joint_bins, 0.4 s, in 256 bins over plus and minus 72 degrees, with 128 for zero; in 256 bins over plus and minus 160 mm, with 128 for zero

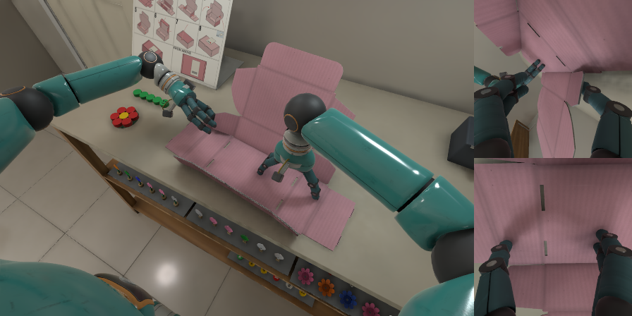R joints 97 48 -67 93 80 -89 -20, 533 -95 776, 1 0 -100, 8 100 0, 126, tips 0 -75 146, 12 74 146, -12 74 147. L joints 79 60 -51 66 138 -74 -135, 583 154 822, -10 -88 -47, 75 25 -61, 80, tips 0 49 145, 12 -48 147, -12 -48 147. Torso joints 375. Base. Camera 206 -155 1320, 49 31 -81, 48 -87 -4

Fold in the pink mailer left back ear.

128 128 128 128 128 128 128 236 128 128 128 128 128 128 128 128 128 126 135 126 151 129 142 138 159 128 128 128 128 128 128 128 128 128 128 128 128 128
